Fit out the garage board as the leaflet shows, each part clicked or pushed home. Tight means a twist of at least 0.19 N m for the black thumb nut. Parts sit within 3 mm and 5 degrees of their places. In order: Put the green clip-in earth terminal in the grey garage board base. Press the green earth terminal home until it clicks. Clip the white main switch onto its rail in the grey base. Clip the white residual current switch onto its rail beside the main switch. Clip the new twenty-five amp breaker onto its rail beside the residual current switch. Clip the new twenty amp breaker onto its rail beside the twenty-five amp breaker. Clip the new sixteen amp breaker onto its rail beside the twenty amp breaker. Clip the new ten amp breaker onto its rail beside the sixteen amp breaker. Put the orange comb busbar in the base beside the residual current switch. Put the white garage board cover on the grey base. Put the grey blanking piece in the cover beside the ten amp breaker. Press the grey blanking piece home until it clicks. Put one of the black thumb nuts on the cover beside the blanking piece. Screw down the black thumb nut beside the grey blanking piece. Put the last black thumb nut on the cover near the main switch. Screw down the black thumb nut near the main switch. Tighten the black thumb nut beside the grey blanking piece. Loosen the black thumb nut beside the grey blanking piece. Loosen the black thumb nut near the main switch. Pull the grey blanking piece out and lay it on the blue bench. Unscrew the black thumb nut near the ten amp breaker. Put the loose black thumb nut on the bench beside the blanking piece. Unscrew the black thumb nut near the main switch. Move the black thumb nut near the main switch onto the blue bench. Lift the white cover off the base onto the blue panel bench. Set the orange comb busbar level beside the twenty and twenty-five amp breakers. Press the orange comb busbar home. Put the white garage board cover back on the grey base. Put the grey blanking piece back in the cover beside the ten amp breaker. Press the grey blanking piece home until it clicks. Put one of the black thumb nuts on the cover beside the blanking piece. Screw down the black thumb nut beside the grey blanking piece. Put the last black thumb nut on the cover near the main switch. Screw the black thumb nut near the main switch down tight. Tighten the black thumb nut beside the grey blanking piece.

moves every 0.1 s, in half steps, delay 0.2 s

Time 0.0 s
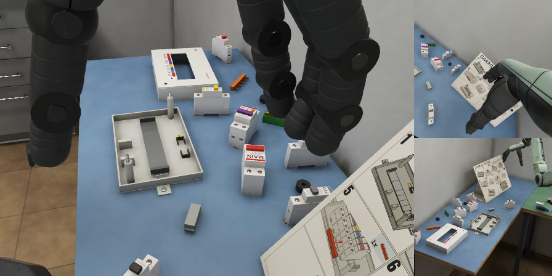C538 R497526286500600500595500531115t519487648i527625649m505626650r484626645e419528307

hold
Rm500498500
Ri497500500m500477498r500488501
Ri495500500m501448482r500451492
Ri493500499m502436455r502430465
Rm502455450r503442438
Rm502481466r503474446
Rm501496487
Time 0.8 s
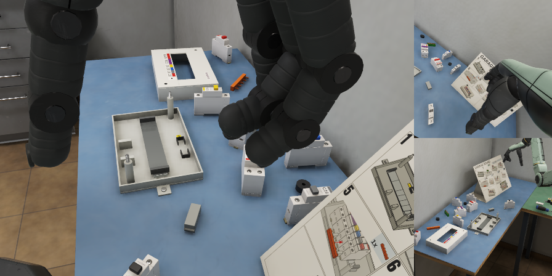C538 R497526286500600500595500531086t519487647i521622649m506562617r484561623e419528307

Rm500499493r500500492
Ri500501500m500500494
R500512500t500503501i500497500
R500532500t500507501i500493500
R500546500t500510501i500491500
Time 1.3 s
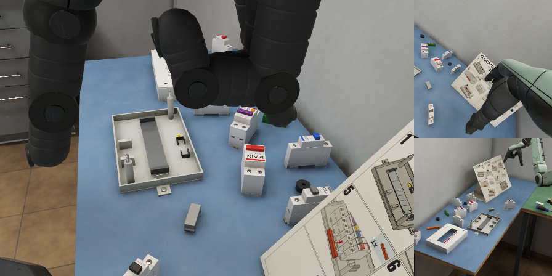C538 R497526286500600500595500531081t520487648i520621650m508552591r486548580e418529307

R500552500t500511500i500491500
R498538501t500510500i500495500
R498516501t500510500i500495500
Rt500505500i500496500
Rt500501500i500499500r500500499
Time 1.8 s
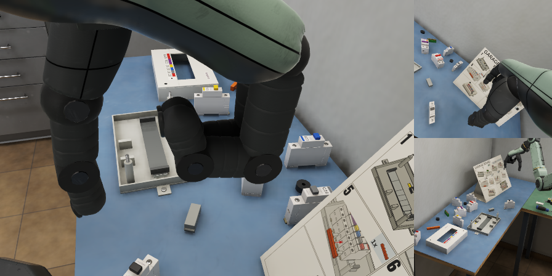C538 R496537286500600500595500531059t520502649i520608650m508552590r486548580e415534309

R500500500t500510500i500489500m500500498r500500498
Rt500501500i500498500m500500499r500500499 B501500502
Rt500510500i500490500m500500498r500500498 B503500508
Rt500496500i500505500m500500501r500500501 B506500517
B509500526
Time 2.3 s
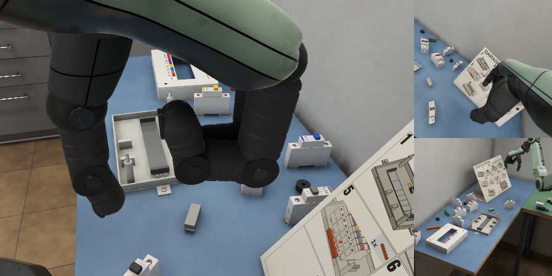C538 R497537287500600500595500532047t520510649i520600650m508553588r486548579e416534310

R502502506 B512500534
R502500506 B515501541
B518501548
B520501552
B521501556
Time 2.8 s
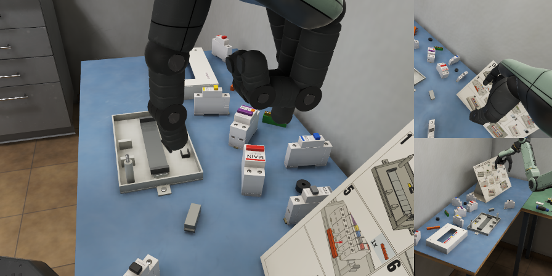C538 R509536311500600500590500543052t520507649i520604650m508553589r486548580e427534325

R500500503 B522501561
R500500503 B523501564
B524502566
B524502566
B524502563
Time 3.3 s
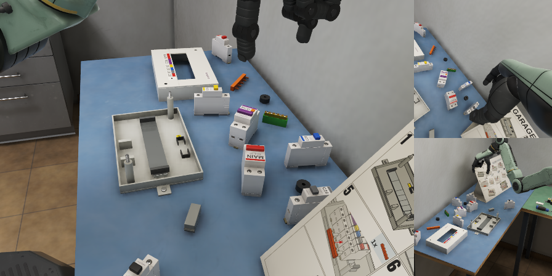C538 R525537358500600500578500563052t520507649i520604650m508553589r486548580e442534354

B523501561
B522501559
B521501557
B519501552
B517501545
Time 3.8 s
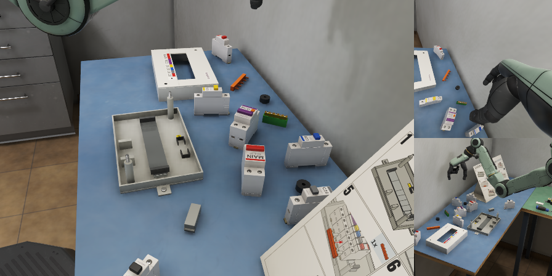C538 R529537410500600500561500579052t520507649i520604650m508553589r486548580e449534386

B514501539
R499498496 B511501531
B508501523
B506500515
R502500496 B503500507
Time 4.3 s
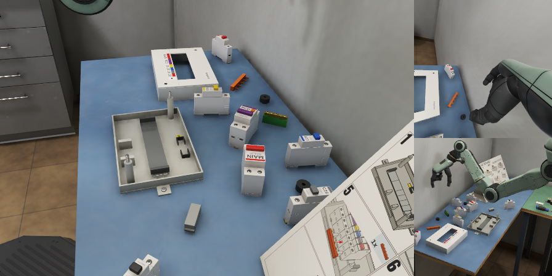C538 R524537443500600500548500588052t520507649i520604650m508553589r486548580e449534405

hold
hold
hold
hold
R498500501
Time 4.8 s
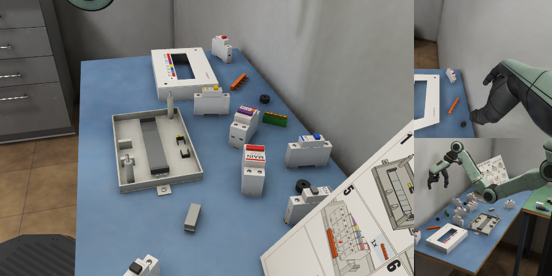C538 R524537446500600500546500589052t520507649i520604650m508553589r486548580e449534406

hold
hold
R490514482500514500500
R480532464500530500500
R473554449500546500500
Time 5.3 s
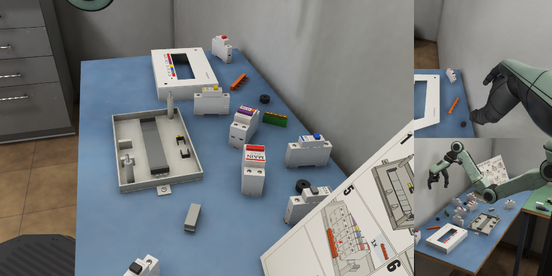C538 R524537446500600500547500588052t520507649i520604650m508553589r486548580e448536405

R470568439500556500500
R479580434500562500500
R492584434500564500500
R510588437498566501500
R528590440497566500500
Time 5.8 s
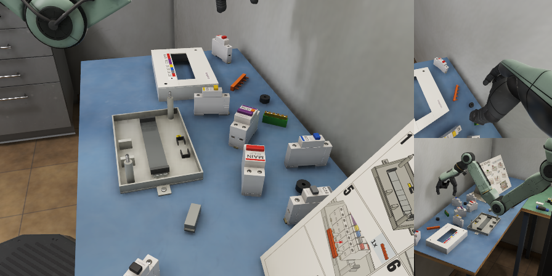C538 R518554430500600501584499555052t520507649i520604650m508553589r486548580e429555400

R547588445497564500500
R561584449497564500500
R574580454499562498500
R577574461497556497500
R566568470497544497500
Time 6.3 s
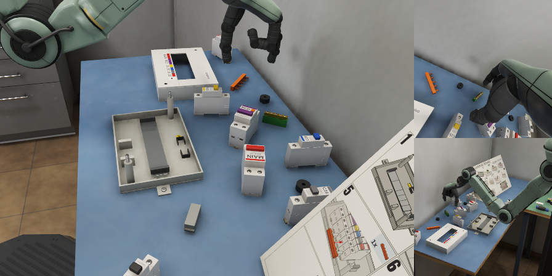C538 R529578415499600501600501496052t520507649i520604650m508553589r486548580e424558400

R550560482497532497500
R528552490499520498500
R513542497499508498500
R504524499
R501508502
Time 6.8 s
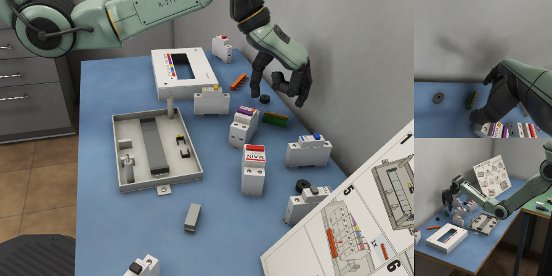C538 R542595408499600501594501465052t520507649i520605650m508553589r486548580e429555402

hold
hold
R500518500t500502500i500499500
R499534498t500505500i500495500
R499538498
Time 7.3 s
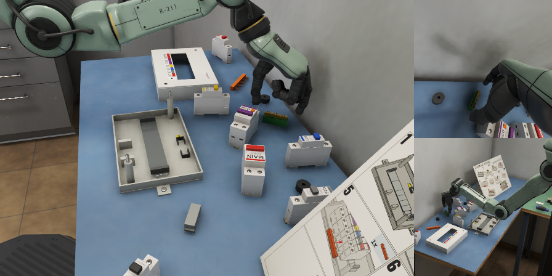C538 R543597408500600500594500465052t520507649i520604650m508553589r486548580e429555402

R500530500t500504500i500495500
R500518500t500504500i500495500
R500508500t500504500i500495500
Rt500504500i500495500
Rt500504500i500495500
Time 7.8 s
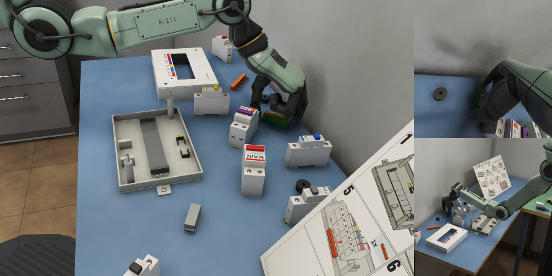C538 R542605408500600500594500465042t520514649i520597650m508553589r486548580e428556402

Rt500504500i500495500
Rt500504500i500495500
Rt500504500i500499500
Rt500505499i500494499m500500499r500500499
Rt501512498i501487498m500500496r500500497
Rt501517497i502481496r500500496
R500496500m500500496r500500496
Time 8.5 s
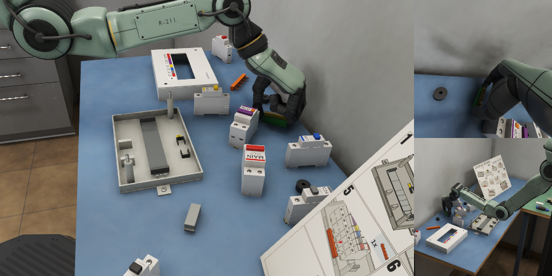C538 R542606408500600500594500465033t519519649i520591650m508553589r486548579e428556402

R497486500t501519497i502481496m500500496r500500497
R489466499i502482497m500500496r500500497
R480448498m500500496r500501497
R467436499
R456434498m500500496r500501497
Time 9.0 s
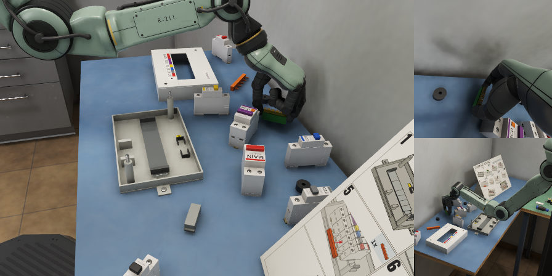C538 R541601408500600500594500465032t520520649i519589650m508553582r487548573e426557401

R452444496
R459460495m500501497r500501497
R476480496
hold
Rr500502498
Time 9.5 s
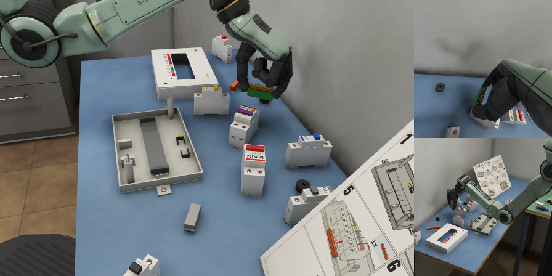C538 R530586407501600500594499465032t520520648i519589650m508553577r486550569e421560401

hold
hold
R497488500e498490501
R498472501e498474501
R500460500e500462500
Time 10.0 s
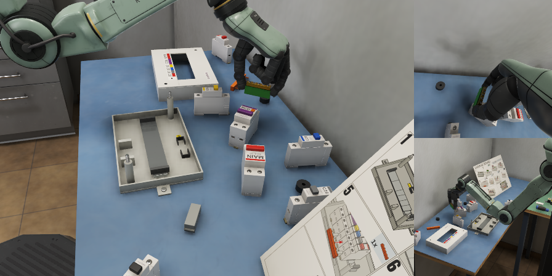C538 R530586407500600500594500465032t520520648i519589650m508554576r486552567e421559401

R500454500e501458502
R500458500e500460500
R500468500e497462500
hold
hold
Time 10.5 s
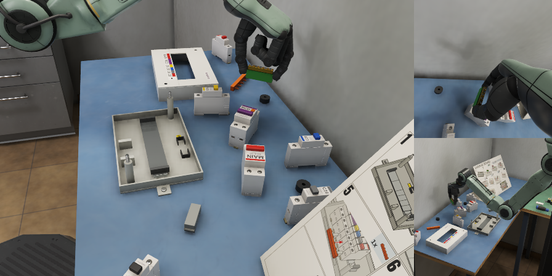C538 R530575407500600500594500465032t520520648i519589650m508554576r486552567e421548401

R500500500
hold
hold
R473506483499518498500
R445516465499538498500
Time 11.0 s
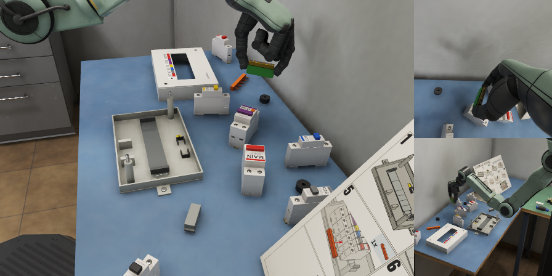C538 R530574407500600500594500465032t520520648i519589650m508554576r486552567e421548401

R420532452500554500500
R404546442501564502500
R396556436501570502500
R398560437498570501500
R408558444498564501500
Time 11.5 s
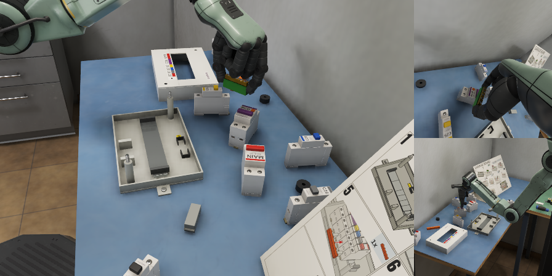C538 R511582395501600501570500428032t520520648i519589650m508554576r486552567e405556399

R423554452498554501500
R449550467500536503500t500518497
R472546482500520503500
R489528493
R496508498498502501500
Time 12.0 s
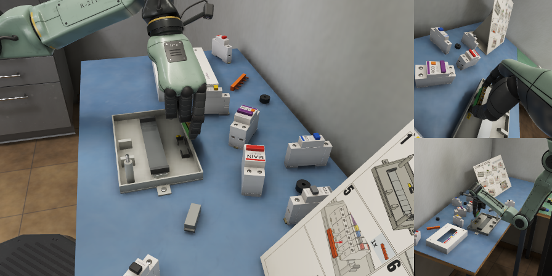C538 R492597383501600501529501404032t519520648i519589650m508554576r486552567e395559397

hold
hold
R497504500510504487500
R493508498519508473500
R491510495520506470500
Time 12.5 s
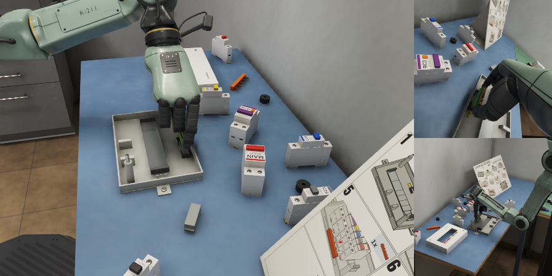C538 R491599382502600501527501404032t519520648i519589650m508554576r486552567e393560397

R491508495515502474500
R493510498508500485500
R497510500
R498506494
R494504490498500501500
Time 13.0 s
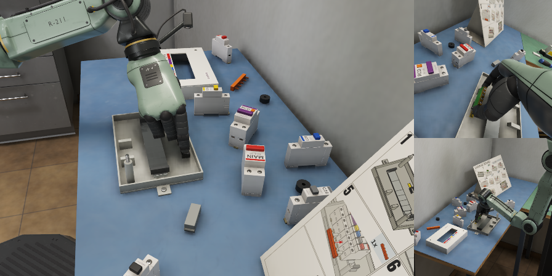C538 R490602382522597514524509403032t519520648i519589650m508554576r486552567e382562394

R498502494494498508500
R503504500487498516500
R508506506484498521500
R511506507484500524500
R509506505490500522500
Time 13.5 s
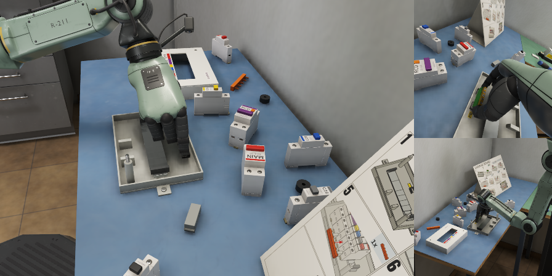C538 R489603381514599508525504403033t518519648i520588650m508554576r486552567e387561395

R505502503494500515500
R501498502t502520497
R501498502500500503500
hold
hold
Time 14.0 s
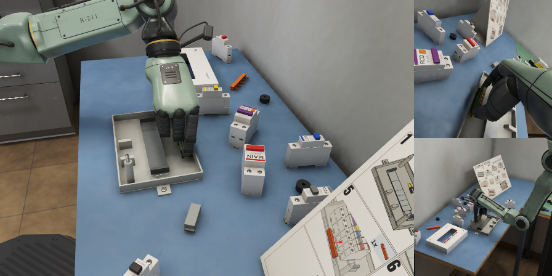C538 R491604382501600501525501403033t518519648i519588650m508554576r486552567e394559397

Rt502515498i502487498
Rt501505500i501496500
Rt500499500i500501500
hold
Rt500499500
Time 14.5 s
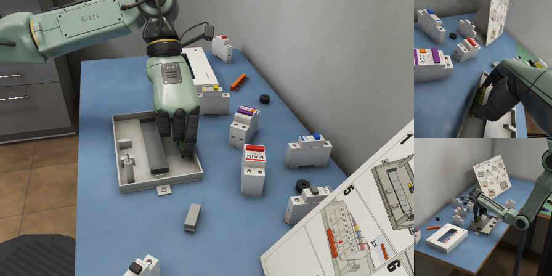C538 R491604382500600501525501403034t519519649i520589650m508554576r486552567e395559397

Ri500501500
Rt500497500i500503500
Rt500494500i500508500m500499504r500498504
Rt501496500i500506500m500499508r500498506
Rt501499500m500498509r500499506
